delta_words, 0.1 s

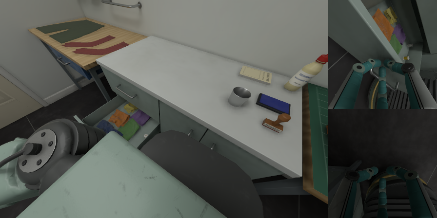R 409 783 -220, 0 100 0, -90 0 -43, 24, tips 0 -20 147, 18 10 146, -17 10 147. L -483 633 292, 57 64 52, 47 -77 43, 8, tips 0 12 146, 10 -6 147, -11 -6 147. Base. Head 34 52. Camera 763, 0 78 62, 100 0 0

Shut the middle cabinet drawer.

R right 0 tipaway 0 close 1t500500500i501501500m500500500 L right 14 up 1 away 17 tipaway 0 open 6t500510503i500500500m501500500 B500500500
